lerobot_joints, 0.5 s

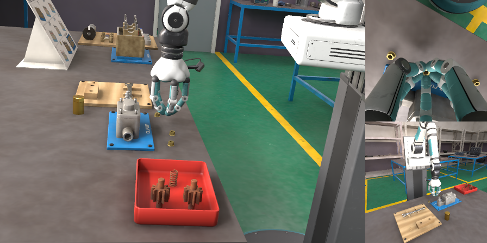R joints -9 39 124 0 17 -67, 466 62 48, 0 0 -100, 26 97 0, 10, tips 0 -12 146, 12 -4 146, 8 11 146, -8 11 146, -12 -4 146. Torso joints 715. Camera 346 1198 441, 6 -94 -35, -99 -10 9
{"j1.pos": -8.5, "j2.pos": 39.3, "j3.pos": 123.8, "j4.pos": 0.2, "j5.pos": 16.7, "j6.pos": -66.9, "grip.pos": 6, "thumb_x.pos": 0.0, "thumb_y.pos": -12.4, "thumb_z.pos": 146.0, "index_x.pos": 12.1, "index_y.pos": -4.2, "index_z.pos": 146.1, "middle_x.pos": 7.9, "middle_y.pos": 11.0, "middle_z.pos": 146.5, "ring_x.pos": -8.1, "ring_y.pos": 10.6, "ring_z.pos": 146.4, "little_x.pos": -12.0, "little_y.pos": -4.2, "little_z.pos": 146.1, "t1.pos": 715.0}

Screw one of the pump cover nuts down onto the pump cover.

{"j1.pos": -8.7, "j2.pos": 37.0, "j3.pos": 123.9, "j4.pos": 0.0, "j5.pos": 19.1, "j6.pos": -71.6, "grip.pos": 0, "thumb_x.pos": 0.0, "thumb_y.pos": -7.7, "thumb_z.pos": 143.4, "index_x.pos": 5.0, "index_y.pos": -1.3, "index_z.pos": 142.2, "middle_x.pos": 2.7, "middle_y.pos": 4.2, "middle_z.pos": 142.3, "ring_x.pos": -3.2, "ring_y.pos": 4.4, "ring_z.pos": 142.3, "little_x.pos": -5.7, "little_y.pos": -2.2, "little_z.pos": 142.6, "t1.pos": 715.2}
